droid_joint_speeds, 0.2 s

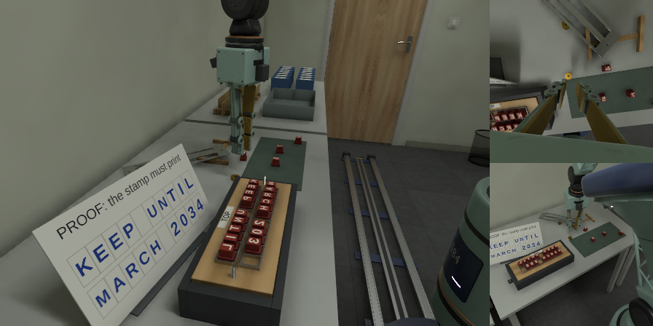R joints 11 29 117 3 34 5, 675 -115 105, 0 3 -100, -30 -95 -2, 27. Torso joints 37. Base. Camera 512 624 413, 18 -88 -43, -98 -21 3

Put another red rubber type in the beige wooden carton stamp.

[0.39, 0.16, -0.21, 0.01, 0.05, -1.31, 0.84, 0.000, 0.000, 0.000, 0.00]
